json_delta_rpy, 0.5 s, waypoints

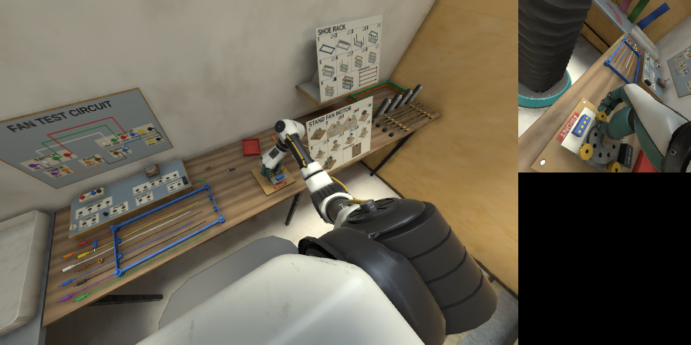R 423 -308 895, 0 0 -100, -9 100 0, 16, tips 15 32 124, 24 62 125, 6 63 125, -10 41 57, -22 41 51. Base. Head -29 55. Camera 54 -38 1553, 50 -28 -82, -49 -87 0

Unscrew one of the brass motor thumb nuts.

{"arm": {"position": {"x": -1.6, "y": -0.2, "z": 2.4}, "rotation": {"roll": -0.3, "pitch": 0.1, "yaw": -57.1}, "grip": 0.24, "thumb": {"thumb_x": -0.1, "thumb_y": -4.3, "thumb_z": -0.1}, "index": {"index_x": 0.0, "index_y": 4.0, "index_z": 0.0}, "middle": {"middle_x": 0.0, "middle_y": 2.7, "middle_z": -0.3}, "ring": {"ring_x": 0.1, "ring_y": -0.8, "ring_z": 4.0}, "little": {"little_x": 0.0, "little_y": 0.0, "little_z": 1.0}}, "base": {"forward": -0.2, "left": 0.1, "turn_left": 0.0}}
